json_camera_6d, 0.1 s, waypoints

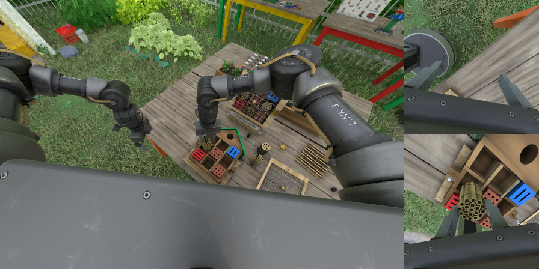R 26 25 679, 2 59 80, 99 -13 7, 51. L -281 22 692, 0 48 88, 6 -88 48, 110. Base. Camera 778, 0 -48 -88
{"right": {"position": [0.026, 0.025, 0.679], "rotation": [-0.146, -0.794, 0.590, 0.989, -0.130, 0.070], "gripper": 0.051}, "left": {"position": [-0.281, 0.022, 0.692], "rotation": [-0.998, -0.047, 0.031, 0.056, -0.876, 0.479], "gripper": 0.110}, "base": [0.000, 0.000, 0.000]}

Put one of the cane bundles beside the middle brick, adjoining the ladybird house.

{"right": {"position": [0.025, 0.030, 0.695], "rotation": [-0.197, -0.791, 0.579, 0.980, -0.176, 0.093], "gripper": 0.041}, "left": {"position": [-0.280, 0.022, 0.691], "rotation": [-0.999, -0.040, 0.019, 0.045, -0.876, 0.481], "gripper": 0.110}, "base": [0.000, 0.000, 0.000]}
